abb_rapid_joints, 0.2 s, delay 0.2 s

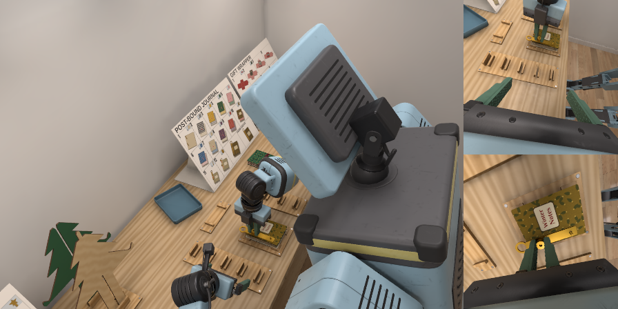R joints 60 30 -60 111 53 -104 163, 396 -129 48, -1 0 -100, -99 13 1, 15. L joints 46 46 -41 124 -98 71 -36, 366 105 133, 0 -70 -71, -100 0 1, 110. Torso joints 472. Base. Camera 21 598 1056, 40 -66 -64, -89 -46 -7
T_ROB_R: MoveAbsJ [59.9,29.8,-60.3,111.4,52.6,-104.4,163.4], vmax, fine, tool0;
T_ROB_R: g_MoveTo 14.8;
T_ROB_L: MoveAbsJ [45.8,46.4,-40.7,124.1,-98.4,70.5,-35.9], vmax, fine, tool0;
T_ROB_L: g_MoveTo 110.0;
Set_torso [472.0];
Set_base [0.0,0.0,0.0];

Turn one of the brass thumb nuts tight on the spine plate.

T_ROB_R: MoveAbsJ [59.9,29.8,-60.3,111.5,52.6,-104.5,163.4], vmax, fine, tool0;
T_ROB_R: g_MoveTo 27.1;
Set_base [0.1,-0.1,0.0];
